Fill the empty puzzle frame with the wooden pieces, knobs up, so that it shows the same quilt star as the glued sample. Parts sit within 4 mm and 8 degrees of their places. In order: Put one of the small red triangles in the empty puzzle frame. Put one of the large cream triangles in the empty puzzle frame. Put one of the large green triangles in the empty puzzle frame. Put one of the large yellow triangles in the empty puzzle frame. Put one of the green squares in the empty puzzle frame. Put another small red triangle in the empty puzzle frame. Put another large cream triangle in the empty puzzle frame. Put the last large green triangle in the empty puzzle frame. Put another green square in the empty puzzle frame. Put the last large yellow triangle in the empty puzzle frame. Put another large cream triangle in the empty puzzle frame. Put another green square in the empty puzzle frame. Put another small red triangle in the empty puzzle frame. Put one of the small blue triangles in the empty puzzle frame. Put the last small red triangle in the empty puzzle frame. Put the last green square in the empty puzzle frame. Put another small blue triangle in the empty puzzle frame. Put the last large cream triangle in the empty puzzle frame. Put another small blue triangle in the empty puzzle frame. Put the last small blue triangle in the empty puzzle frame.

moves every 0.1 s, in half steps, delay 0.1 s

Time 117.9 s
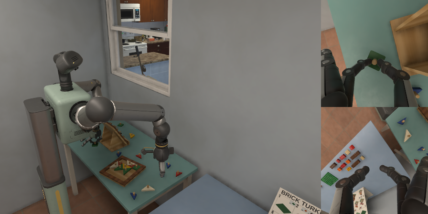C524 R500687476500600500489500599024t500479645i523603629m500520647r477603629e444588436 L372751641480593530592507538011t500515645i523402633m500487647r477406636e377647676

L568498389500454500500e629466399
L570500389500454500500e589486418
L570502387498454500500e559510432
L568502387498452500500e553504430
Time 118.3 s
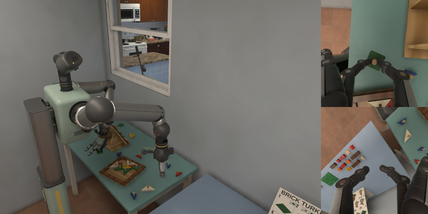C524 R500687476500600500489500599024t500479645i523603629m500520647r477603629e443588436 L389751613470593522572507569011t500515645i523402633m500487647r477406636e406641656

L569504391498454500500e551502424
L569506391500456498500
L561506400500458498500
L551506420498464498500
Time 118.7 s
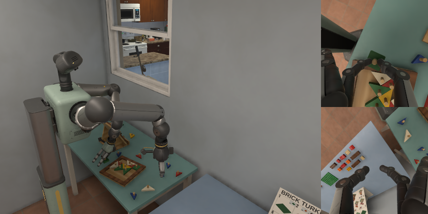C524 R500687476500600500489500599024t500479645i523603629m500520647r477603629e443588436 L403752591464593511547508588011t500515645i523402633m500487647r477406636e416644639

L534506447498476498500
L514504475500488500500
L503502490
hold
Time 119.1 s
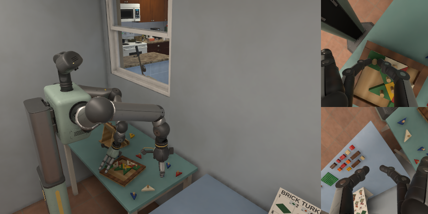C524 R500687476500600500489500599024t500479645i523603629m500520647r477603629e443588436 L413754575463593502525508597011t500515645i523402633m500487647r477406636e419649632

L498498500498500498500
hold
hold
hold
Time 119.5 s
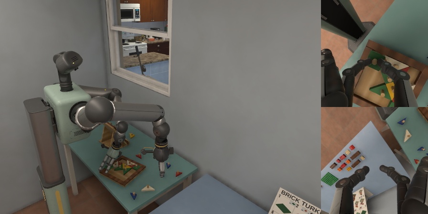C524 R500687476500600500489500599024t500479645i523603629m500520647r477603629e443588436 L413754574463593501525508597011t500515645i523402633m500487647r477406636e419649633

hold
hold
L496500504
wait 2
L498498500
